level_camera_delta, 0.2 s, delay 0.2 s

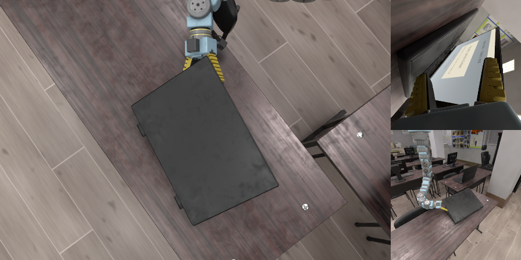R 26 1006 254, 2 16 -99, 79 -61 -8, 92. Base. Camera 1076, 1 99 12, 100 -1 0

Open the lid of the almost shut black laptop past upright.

R500511485500504480500 B500500500
